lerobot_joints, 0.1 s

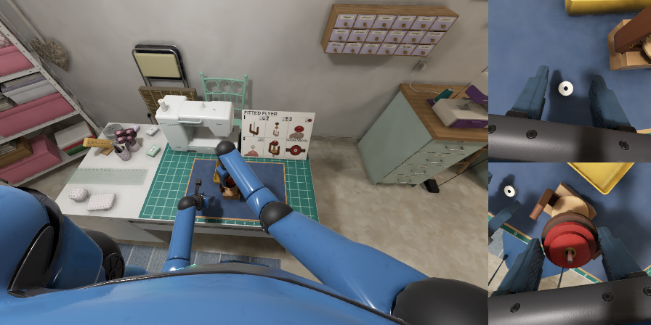R joints -38 36 55 0 -91 167, 520 133 200, 0 0 -100, 78 -62 0, 66. L joints 12 -11 90 16 -48 151, 463 249 78, 54 -10 -84, -18 -98 0, 50. Torso joints 788. Base. Camera 101 9 977, 56 7 -83, 13 -99 0
{"right_j1.pos": -38.4, "right_j2.pos": 36.1, "right_j3.pos": 54.6, "right_j4.pos": 0.1, "right_j5.pos": -91.0, "right_j6.pos": 166.7, "right_grip.pos": 70, "left_j1.pos": 11.9, "left_j2.pos": -11.5, "left_j3.pos": 89.9, "left_j4.pos": 16.0, "left_j5.pos": -48.3, "left_j6.pos": 150.6, "left_grip.pos": 53, "t1.pos": 788.4, "forward.pos": 0.0, "left.pos": 0.0, "turn_left.pos": 0.0}

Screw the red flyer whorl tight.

{"right_j1.pos": -38.3, "right_j2.pos": 36.2, "right_j3.pos": 54.5, "right_j4.pos": 0.0, "right_j5.pos": -91.0, "right_j6.pos": 144.7, "right_grip.pos": 70, "left_j1.pos": 11.9, "left_j2.pos": -11.4, "left_j3.pos": 89.8, "left_j4.pos": 16.0, "left_j5.pos": -48.3, "left_j6.pos": 150.6, "left_grip.pos": 53, "t1.pos": 788.5, "forward.pos": -0.1, "left.pos": 0.0, "turn_left.pos": 0.0}
